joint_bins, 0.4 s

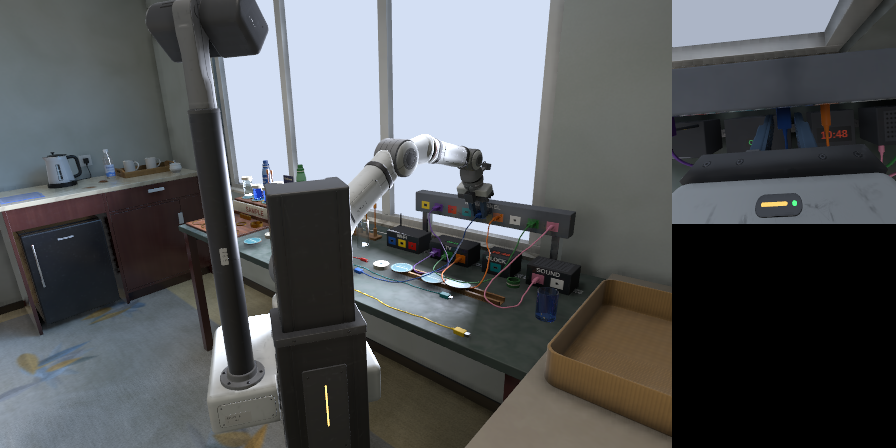R joints 60 54 51 1 52 -3, 457 -695 183, 20 -33 -92, -85 -53 0, 29. Torso joints 429. Base. Camera -815 88 615, 93 -19 -30, -22 -97 -6

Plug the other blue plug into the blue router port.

125 99 167 142 120 94 67 128 128 128 128
